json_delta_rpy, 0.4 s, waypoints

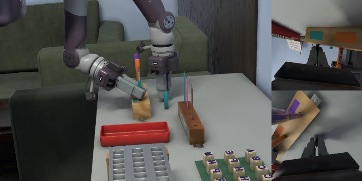R 530 -22 26, 0 0 -100, 73 68 0, 14. L 436 -104 68, 71 -55 -43, 61 79 0, 9. Base. Camera 165 -1286 466, 20 93 -31, 97 -23 -6

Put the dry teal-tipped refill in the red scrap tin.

{"right": {"position": {"x": -32.3, "y": -26.3, "z": 122.6}, "rotation": {"roll": -0.2, "pitch": 0.0, "yaw": 24.6}, "grip": 0.21}, "left": {"position": {"x": 0.0, "y": -0.1, "z": 0.0}, "grip": 0.00}}
